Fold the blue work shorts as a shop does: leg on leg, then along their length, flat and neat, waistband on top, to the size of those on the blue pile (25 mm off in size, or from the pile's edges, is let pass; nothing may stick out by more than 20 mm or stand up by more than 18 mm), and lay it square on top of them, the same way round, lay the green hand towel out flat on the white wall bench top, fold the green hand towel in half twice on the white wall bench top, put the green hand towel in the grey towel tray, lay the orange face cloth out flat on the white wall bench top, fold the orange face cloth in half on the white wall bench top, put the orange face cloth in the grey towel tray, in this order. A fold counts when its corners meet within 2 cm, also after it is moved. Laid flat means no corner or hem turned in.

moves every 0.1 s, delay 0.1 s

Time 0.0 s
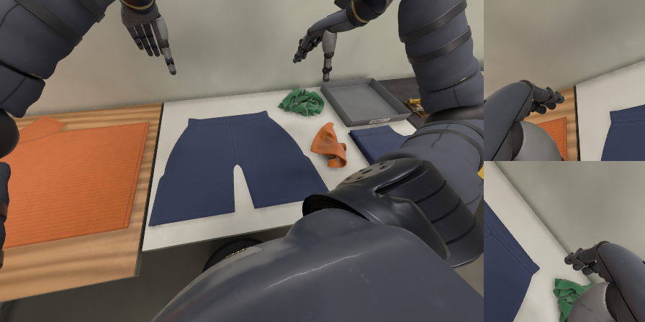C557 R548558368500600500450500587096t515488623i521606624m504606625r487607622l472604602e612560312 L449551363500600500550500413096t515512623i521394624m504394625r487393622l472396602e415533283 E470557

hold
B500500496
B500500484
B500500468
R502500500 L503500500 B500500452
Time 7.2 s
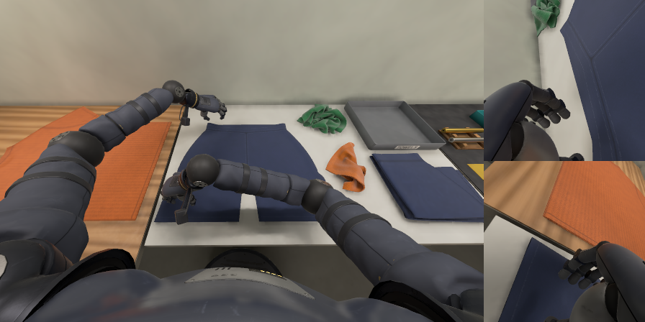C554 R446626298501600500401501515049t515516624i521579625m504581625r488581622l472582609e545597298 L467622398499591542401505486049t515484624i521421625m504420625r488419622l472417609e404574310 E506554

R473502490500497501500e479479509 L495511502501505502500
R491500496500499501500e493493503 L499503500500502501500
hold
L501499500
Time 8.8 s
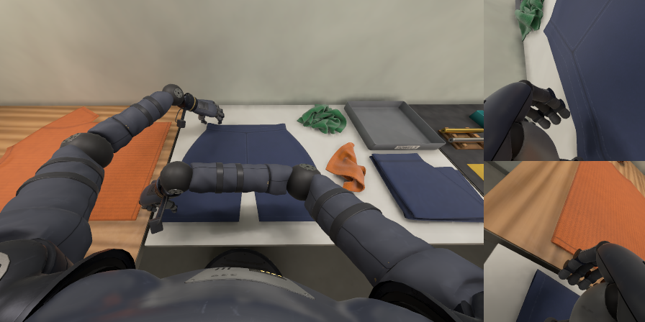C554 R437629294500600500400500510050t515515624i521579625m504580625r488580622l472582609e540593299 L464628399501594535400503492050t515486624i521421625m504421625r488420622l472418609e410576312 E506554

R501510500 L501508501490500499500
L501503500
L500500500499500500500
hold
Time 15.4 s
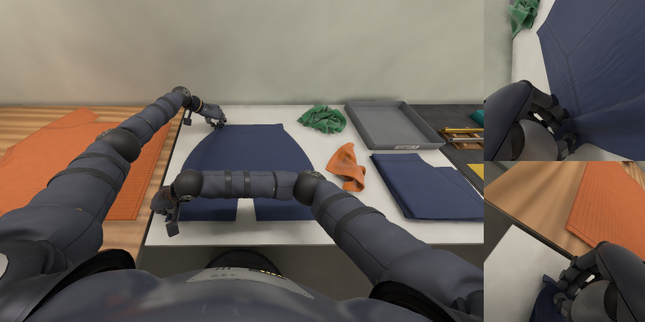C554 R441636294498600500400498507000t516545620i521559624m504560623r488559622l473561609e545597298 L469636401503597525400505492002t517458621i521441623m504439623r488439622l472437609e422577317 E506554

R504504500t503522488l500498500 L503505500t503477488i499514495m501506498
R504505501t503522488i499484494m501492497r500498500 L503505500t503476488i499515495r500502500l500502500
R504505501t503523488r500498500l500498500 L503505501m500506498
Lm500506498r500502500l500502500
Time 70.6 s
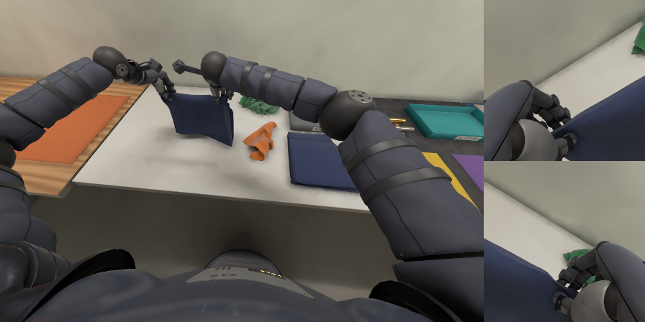C554 R477587387488598518512484598001t517545621i522562626m503560625r487555621l472557609e551548313 L430587392516598514490515402004t516458622i522438625m505439625r487441621l472442609e379554292 E506554

R501468502506500499500 L500468502507500499500
R500468501507500499500 L501468501506500499500
R500468502507500499500 L500468502506500499500
R500470502506500499500 L500469502506500500500
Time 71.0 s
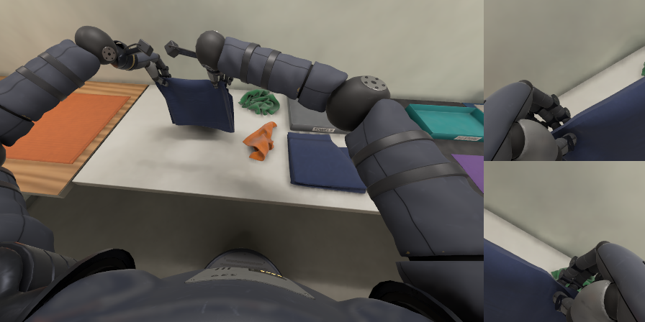C554 R477573388489596527512474596001t517545620i522562626m504560625r487555621l472557609e551542313 L430573393517596523490525404004t517458622i522438625m505439625r488442621l472442609e379552292 E506554

R500471501505500499500 L501471502506500500500
R500474501505500500500e499483498 L501475501505500499500
R501479501505500500500i498479491e500482498 L501479501505500499500
R501484501e500484497 L500484501504500500500
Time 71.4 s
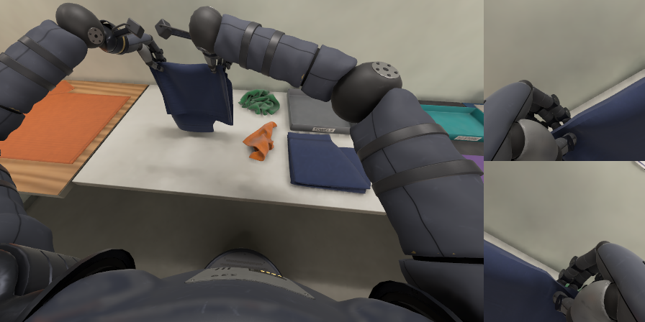C554 R477561389490593534512467594001t517545620i522562626m504560625r487555621l472557609e551535312 L430561395518593531490533406004t517457622i522438625m504439625r488442620l472442609e379550292 E506554

R501490500502500500500e500488498 L500490501
Re501494499 L500495500
hold
hold
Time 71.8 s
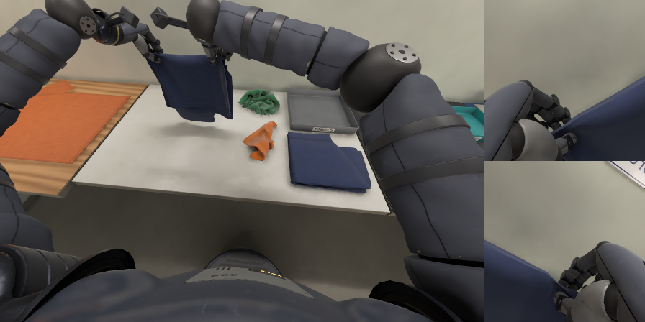C554 R477558390490592537512464593001t517545620i519562626m504560625r487554621l472557609e552532311 L430558395518593533490535407004t517457622i522438625m504439625r488442621l472442609e379549292 E506554

R500499500
hold
R500499499
hold
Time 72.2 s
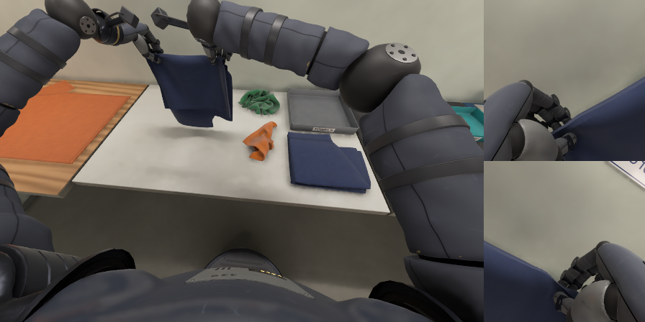C554 R477558390490592537512464593001t517545620i519562626m504560625r487554621l472557609e551532311 L430558395518593533490535407004t517457622i522438625m504439625r488442621l472442609e379549292 E506554

hold
R501499499
hold
hold
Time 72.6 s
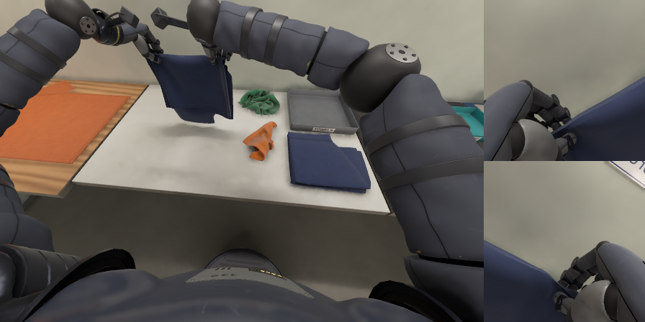C554 R477558390490592537512464593001t517545620i519562626m504560625r487554621l472557609e552532311 L430558395518593533490535407004t517457622i522438625m504439625r488442621l472442609e379549292 E506554

hold
hold
hold
hold
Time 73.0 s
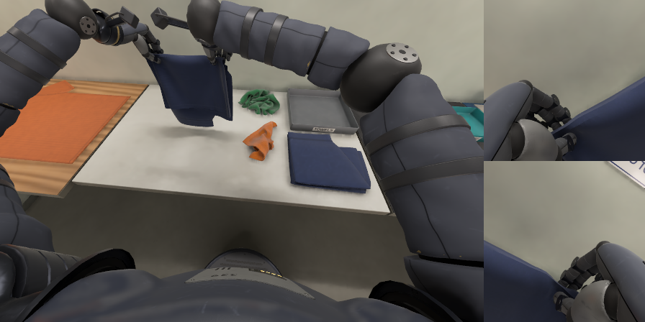C554 R477558390490592537512464593001t517545620i519562626m504560625r487554621l472557609e552532311 L430558395518593533490535407004t517457622i522438625m504439625r488442621l472442609e379549292 E506554

hold
hold
hold
hold
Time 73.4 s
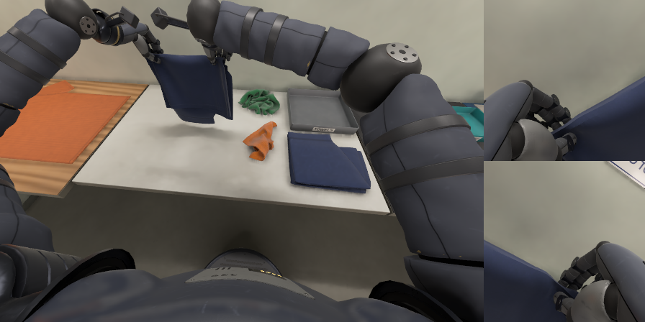C554 R477558390490592537512464593001t517545620i519562626m504560625r487554621l472557609e552532311 L430558395518593533490535407004t517457622i522438625m504439625r488442621l472442609e379549292 E506554

hold
hold
hold
hold
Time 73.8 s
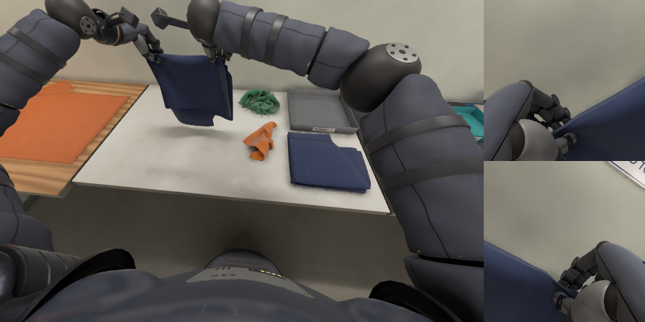C554 R477558390490592537512464593001t517545620i519562626m504560625r487554621l472557609e552532311 L430558395518593533490535407004t517457622i522438625m504439625r488442621l472442609e379549292 E506554

hold
hold
hold
R502498499 L503498499501500500500
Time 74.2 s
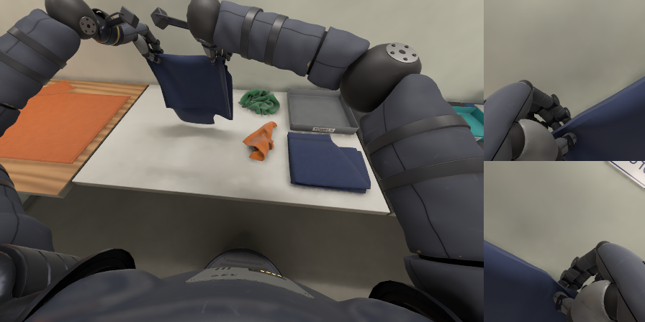C554 R477558390490592537512464593001t517545620i519562626m504560625r487554621l472557609e552532311 L430558395518593533490535407004t517457622i522438625m504439625r488442621l472442609e379549292 E506554

R512491499503500499500 L513491499503500500500
R524484498505500499500 L524483499506501499500
R534485498505500499500 L533483498506501499500e508496510
R538490498504500499500 L537489498505500500500e511495513
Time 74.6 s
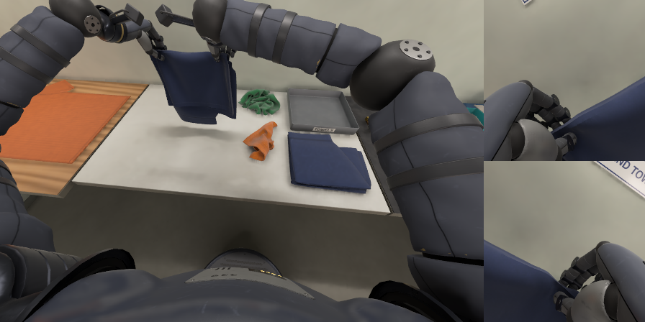C554 R484554389491591541511460591001t517545620i519562626m504560625r487554621l472557609e561530311 L437554395519591538490540409004t517457622i522438625m504439625r488442620l472442609e381548295 E506554

R538494499505500499500 L538494498505500500500e512498514
R537497498505500499500 L537497498505500499500e512500513
R537498497504500499500 L536498497505499499500
R537498496504499500500 L537498496504499500500
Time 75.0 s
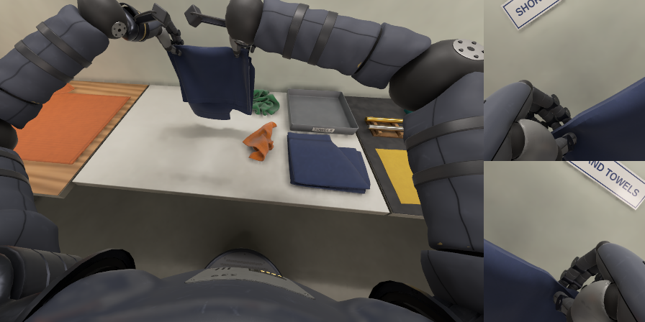C554 R500552389492588547510453588001t517545620i519562626m504560625r487554621l472557609e577531309 L453552395519588544490546412004t517457622i522438625m504439625r488442621l472442609e386548300 E506554

R538498496504499500500 L538498495504500500500
R538499496503500500500e534502487 L538499495504500500500
R538499497503500499500e532501486 L538499495503500499500
R537498496503500499500e531502485 L537499496503500499500
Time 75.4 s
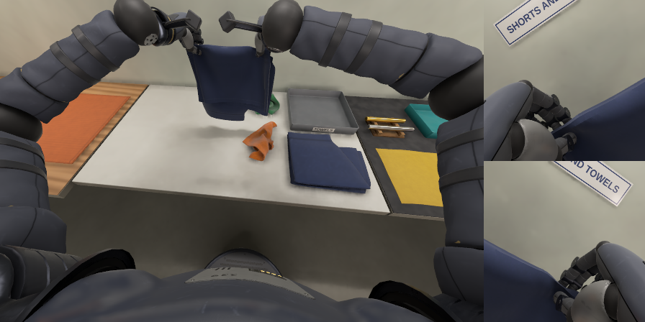C554 R516550388492585552510449585001t517545620i519562626m504560625r487554621l472557609e592532303 L469551393519585549491551415003t517457622i522438625m504439625r488442621l472442609e394549308 E506554

R537499496502500500500e530503484 L537499496503500500500
R537499496503500500500 L537500495503500500500
R538499496503500499500 L537499495504499500500e526498515
R537500496503500499500 L537499495504499500500e526497514
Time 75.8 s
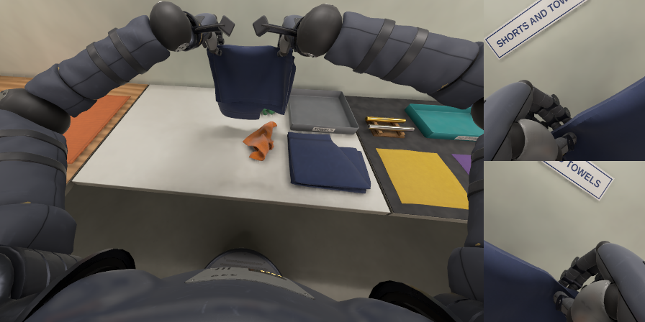C554 R533550387492583556509445583001t517545620i519562626m504560625r487554621l472557609e605534296 L485551392520583553492555417003t517457622i522438625m504439625r488442621l472442609e404549314 E506554

R537499496503500500500 L537498495504500500500
R537499495503500500500 L537499495503500499500
R538499495503500500500e526506476 L537501495503500499500
R537500496503499500500e523504476 L537501496503500500500
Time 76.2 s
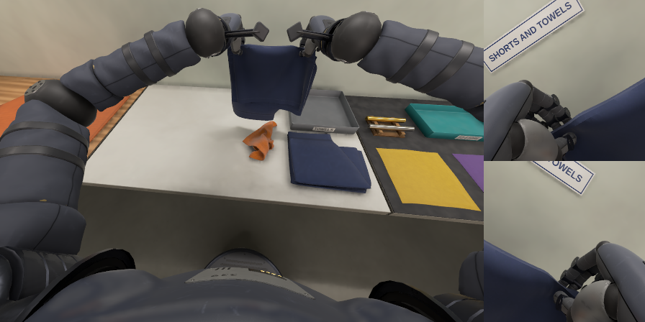C554 R549550385493580559509441580000t517546620i519562626m504560625r487554621l472557609e616537287 L502550390520580557493559420003t517457622i522438625m504439625r488442621l472442609e417548320 E506554

R537501496503500499500e522504475 L537500495504500500500
R537501495503500499500 L537500495
R537500495503500500500 L536500495503500499500
R537501495503500500500 L536502495504500500500e531500505
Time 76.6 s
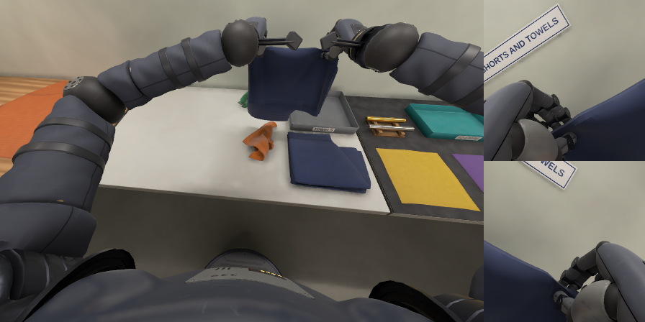C554 R565551383493577563508438578000t517546620i519562626m504560625r487554621l472557609e625540276 L518551388520577560493562422003t517457622i522438625m504439625r488442621l472442609e431549323 E506554

R537501495503500500500 L537502495504500500500e534499504
R537502495503500500500 L537501495503499499500e535500503
R537502495504500500500 L537502494503499499500e535501501
R537502495504500499500 L536502494504500500500e534501500
